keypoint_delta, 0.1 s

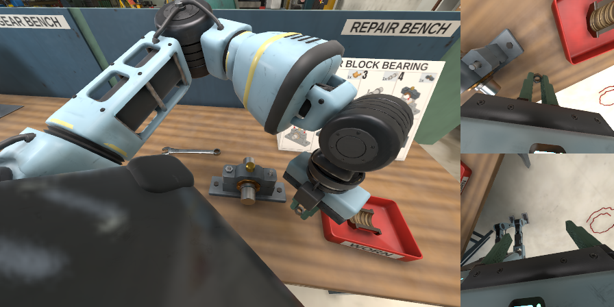R 393 148 -231, 0 100 0, 69 0 -72, 110. L 151 320 139, 0 100 0, 60 0 -80, 16. Base. Head 46 47. Camera 403, 0 73 69, 100 0 0

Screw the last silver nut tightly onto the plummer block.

R500500500 L488481519506499515496499486 B500500500
